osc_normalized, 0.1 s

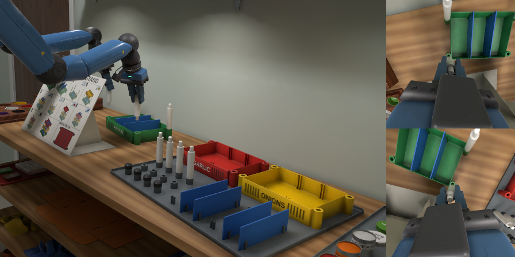R 696 -130 184, 31 13 -94, 38 -92 0, 21. L 747 132 183, 30 -12 -95, -37 -93 1, 21. Base. Camera -288 -1404 527, 69 68 -27, 71 -70 6

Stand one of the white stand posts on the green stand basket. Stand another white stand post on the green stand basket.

[0.006, 0.000, -0.076, 0.000, 0.000, 0.000, 1.00, 0.002, -0.001, -0.079, 0.008, 0.007, 0.006, 0.99, 0.000, 0.000, 0.000]
